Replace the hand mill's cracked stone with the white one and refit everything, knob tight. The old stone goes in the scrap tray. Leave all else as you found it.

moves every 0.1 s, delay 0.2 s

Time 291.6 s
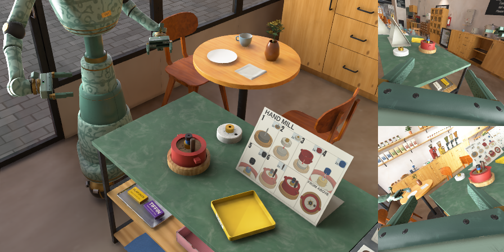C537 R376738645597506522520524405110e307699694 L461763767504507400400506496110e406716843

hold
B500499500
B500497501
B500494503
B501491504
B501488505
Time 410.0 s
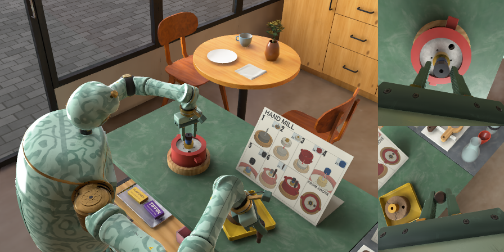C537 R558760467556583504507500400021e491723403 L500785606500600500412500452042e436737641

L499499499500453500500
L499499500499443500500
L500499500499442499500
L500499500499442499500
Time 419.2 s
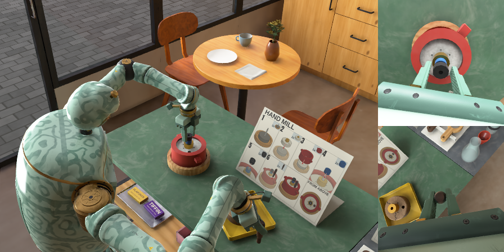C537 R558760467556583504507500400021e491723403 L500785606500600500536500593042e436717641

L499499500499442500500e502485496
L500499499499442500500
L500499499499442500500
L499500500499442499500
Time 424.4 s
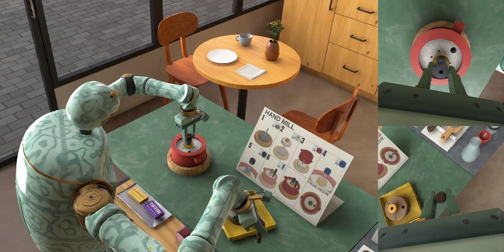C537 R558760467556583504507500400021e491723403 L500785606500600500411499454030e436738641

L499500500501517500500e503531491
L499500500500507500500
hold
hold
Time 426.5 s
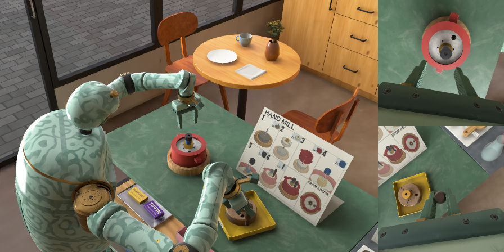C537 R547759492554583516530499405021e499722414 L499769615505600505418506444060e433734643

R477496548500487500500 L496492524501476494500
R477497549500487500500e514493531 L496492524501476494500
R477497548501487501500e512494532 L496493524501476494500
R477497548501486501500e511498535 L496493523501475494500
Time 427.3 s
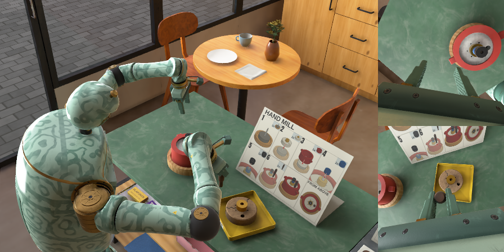C537 R529756533543583536564500423021e510719444 L496763635515598514477518404060e421729648

R477498548501486500500 L496495523499477492500
R477498548501487500500 L496495523499477491500
R477499548501487500500 L496497523498477491500
R477499548501487500500 L496498523498477491500
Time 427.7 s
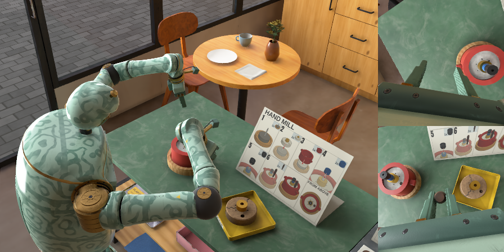C537 R518756557534583544580500439021e511719462 L495761646521596521520516403060e415729649

R477500547501487500500 L496498523498477491500
R477501547501486499500 L496499522497478490500
R478502546501487499500 L497500519498481491500
R478504544501488500500 L497501516498484493500
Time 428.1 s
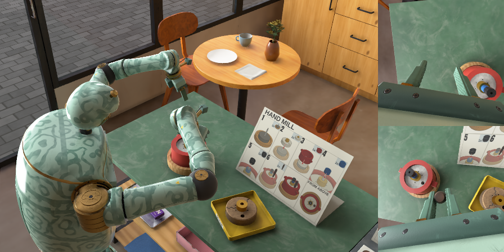C537 R508756578524583550590500457021e508720480 L494760657526593525554507416060e410729650

R483506533501491500500 L498503511498489495500
R490507521501494500500 L498504507499494497500
R496505510 L499502503500497498500
R499502502500499500500
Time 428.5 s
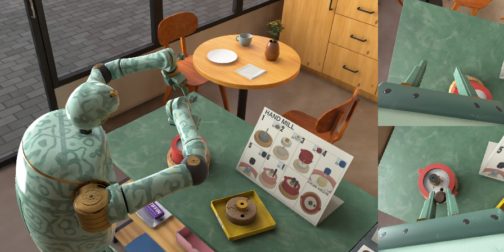C537 R500759593517583553595500469021e503723493 L493762662529592527568501427060e407729650

hold
hold
R503502507
R506506514
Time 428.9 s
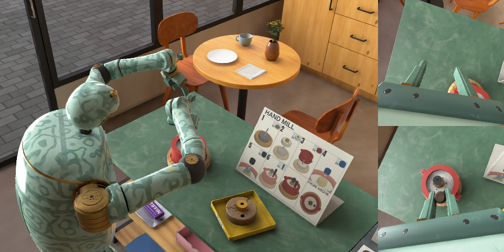C537 R500760594516583553596500471021e502723494 L493762662530591528569500428060e406729650

R505514513
R503521507501500499500
R501525502
R500526500
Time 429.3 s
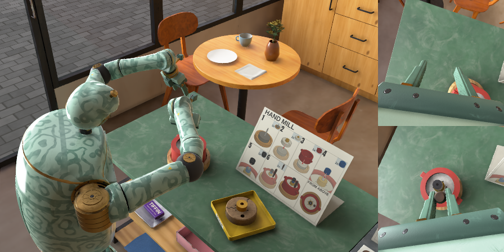C537 R502766599516583554596500471021e500727498 L493762663529591528569500428060e406729650

R500520500
R499514499
R499510499
R500507499
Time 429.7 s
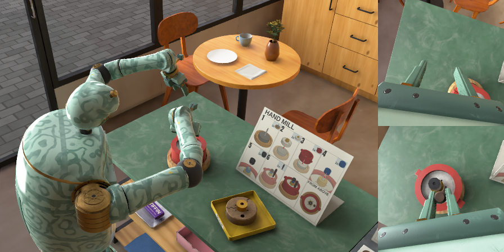C537 R502775600516583554596500471021e500732498 L493762663529591528569500428060e406729650

R500506500
R499505500
R499503499
hold
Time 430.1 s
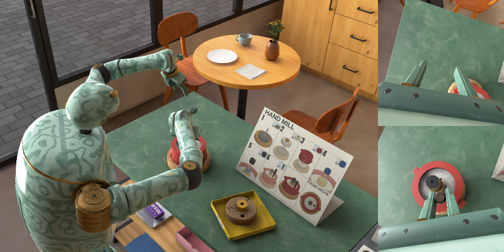C537 R502778600516583554596500471021e500734498 L493762662530591528569500428060e406729650

hold
R500504499
R499509499
R499510499
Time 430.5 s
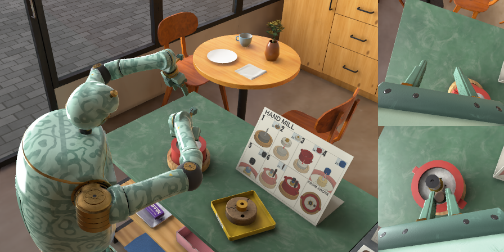C537 R502779600516583554596500471021e500735498 L493762662530591528569500428060e406729650

R499509499
R499505499
hold
hold
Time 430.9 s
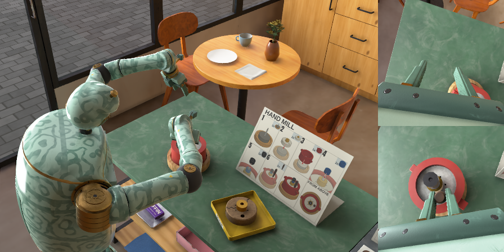C537 R502783600516582554596500471021e499737497 L493762662529591528569500428060e406729650

R499500499499500500540
R499500499499500500540
R500499500500500500540
R500499500500500500540
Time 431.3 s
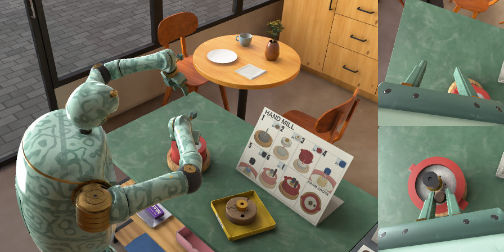C537 R502784599517583554596500471061e499737498 L493762662530591528569500428060e406729650

R499499500500500500540
R499499500500500500513
hold
hold
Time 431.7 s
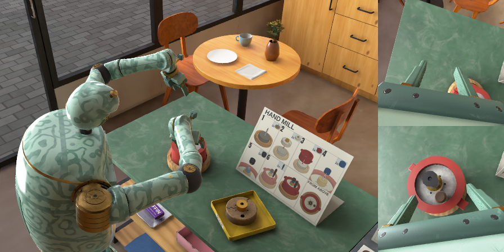C537 R502783599516583554596500471110e499737498 L493762662530591528569500428060e406729650

R500493500
R500482500
R499471499499500501500
R499463498497501501500
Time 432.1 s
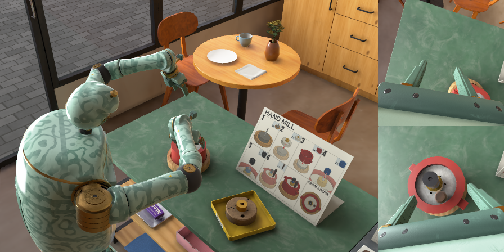C537 R502780600516583554596500471110e500735498 L493762662529591528569500428060e406729650

R495458497494503502500
R488457495491504503500
R480459493492503502500
R471464492494502502500
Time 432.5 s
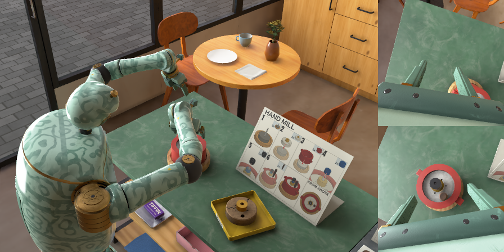C537 R500765599516586548595500468110e498721501 L493762662529591528569500428060e406729650

R471473492496502501500
R476483493
R485491496
R495496498499500501500
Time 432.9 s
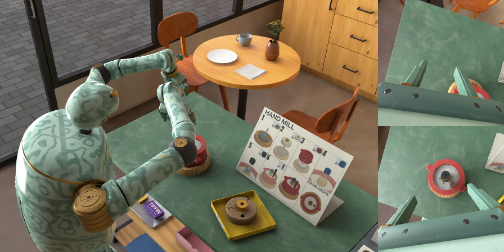C537 R488750595515590540594500465110e495711503 L493762662530591528569500428060e406729650

R499499499
R499500500500500500500
hold
hold
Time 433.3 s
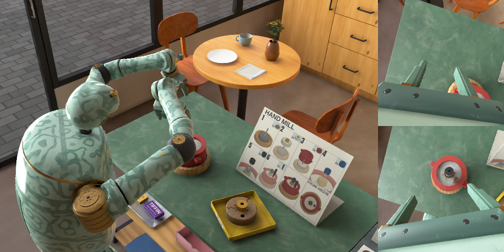C537 R486750595515591540594500465110e494710503 L493762662529591528569500428060e406729650

hold
hold
hold
R500499499
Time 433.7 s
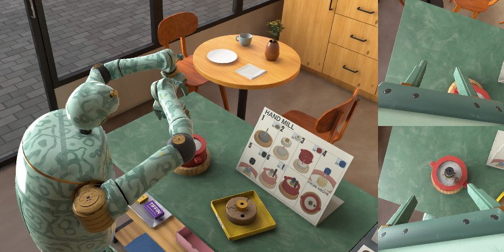C537 R486750595515591540594500465110e494710503 L493762662530591528569500428060e406729650

hold
hold
hold
hold
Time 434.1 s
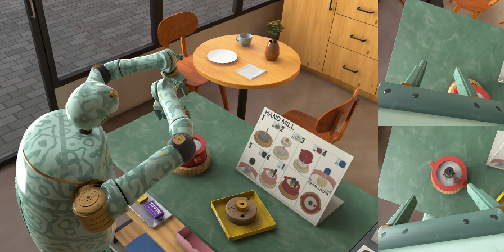C537 R486750595515591540594500465110e494710503 L493762662530591528569500428060e406729650

done
